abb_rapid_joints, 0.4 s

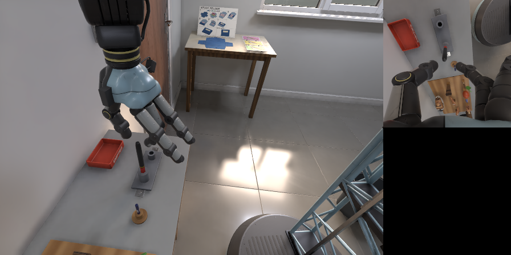R joints -27 74 -51 109 86 48 132, 643 -131 1043, 0 0 -100, -89 45 0, 39, tips 0 -33 176, 30 123 159, 0 30 178, -30 123 159. Torso joints 873. Camera 551 212 1353, -8 -76 -64, -100 7 4
MoveAbsJ [-27.0,74.0,-50.7,109.2,85.7,48.1,131.8], vmax, fine, tool0;
g_MoveTo 39.0;
Set_thumb [0.0,-32.7,176.3];
Set_index [30.3,122.7,158.9];
Set_middle [0.0,29.6,178.3];
Set_ring [-30.3,122.6,158.9];
Set_torso [873.4];

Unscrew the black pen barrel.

MoveAbsJ [-25.6,76.4,-49.3,107.1,87.2,47.5,131.2], vmax, fine, tool0;
g_MoveTo 24.7;
Set_thumb [0.0,-24.7,176.3];
Set_index [30.3,124.7,156.9];
Set_middle [0.0,21.9,178.3];
Set_ring [-30.3,124.7,156.9];
Set_torso [872.2];
